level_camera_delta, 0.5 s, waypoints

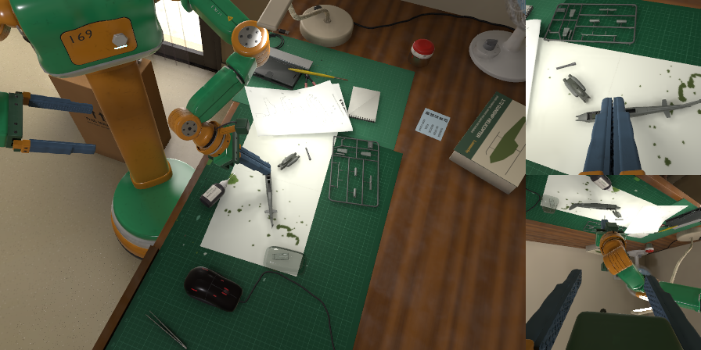R -292 598 460, 84 48 25, -22 -11 97, 72. L 23 817 523, 69 72 3, 3 1 -100, 1. Camera 898, 2 85 53, 100 -2 0

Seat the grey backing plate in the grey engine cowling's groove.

R517471479460493505500 L363514415490510562503
